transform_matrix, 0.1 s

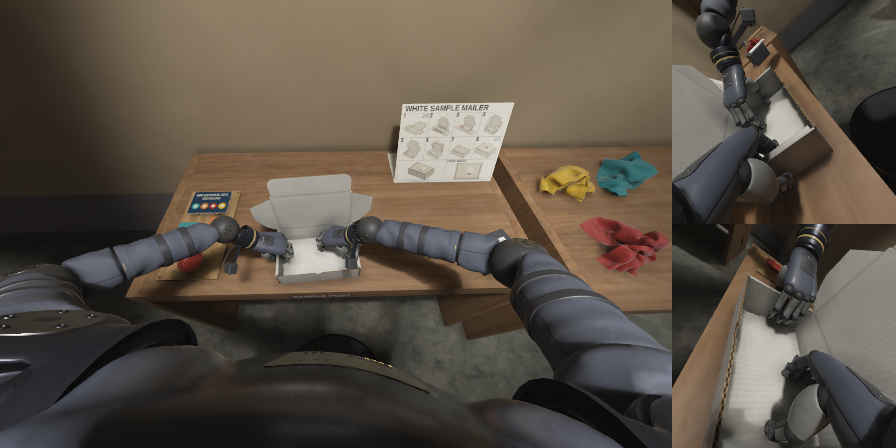R 447 66 17, 0 0 -100, 25 97 0, 66, tips 15 8 124, 20 89 125, 4 90 125, -12 92 121, -27 93 108. L 391 237 24, 1 0 -100, -26 97 -1, 3, tips 15 -40 122, 20 -57 124, 4 -59 123, -12 -60 120, -27 -59 109. Base. Head 8 57. Camera 112 9 721, 54 8 -84, 14 -99 0
right matrix: -0.969 0.248 0.005 0.447 0.248 0.969 0.003 0.066 -0.004 0.004 -1.000 0.017; gripper: 0.066; thumb: 0.015 0.008 0.124; index: 0.020 0.089 0.125; middle: 0.004 0.090 0.125; ring: -0.012 0.092 0.121; little: -0.027 0.093 0.108
left matrix: -0.967 -0.256 0.011 0.391 -0.256 0.967 -0.003 0.237 -0.009 -0.006 -1.000 0.024; gripper: 0.003; thumb: 0.015 -0.040 0.122; index: 0.020 -0.057 0.124; middle: 0.004 -0.059 0.123; ring: -0.012 -0.060 0.120; little: -0.027 -0.059 0.109
base: 0.000 0.000 0.000
head: 0.141 1.001

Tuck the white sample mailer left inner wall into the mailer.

right matrix: -0.969 0.246 -0.012 0.444 0.246 0.969 -0.019 0.059 0.007 -0.022 -1.000 -0.002; gripper: 0.072; thumb: 0.015 0.003 0.124; index: 0.021 0.090 0.126; little: -0.028 0.092 0.108
left matrix: -0.966 -0.257 0.001 0.393 -0.257 0.966 -0.001 0.236 0.000 -0.001 -1.000 0.015; gripper: 0.000; thumb: 0.016 -0.048 0.119; index: 0.020 -0.053 0.123; middle: 0.004 -0.057 0.123; ring: -0.012 -0.059 0.119; little: -0.027 -0.058 0.109
base: 0.000 0.000 -0.001
